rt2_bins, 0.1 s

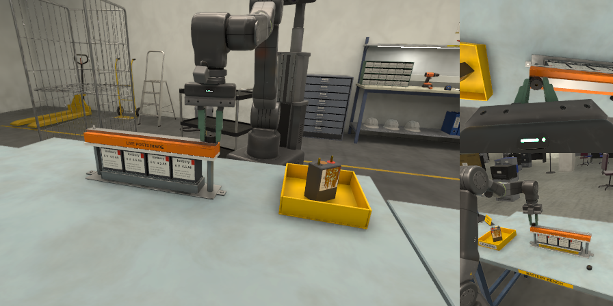R 594 163 152, 0 0 -100, 56 -83 0, 26. Base. Camera 1039 566 321, -75 -58 -33, -62 78 3

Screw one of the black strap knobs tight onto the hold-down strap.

0 128 128 128 128 128 128 171 128 128 128
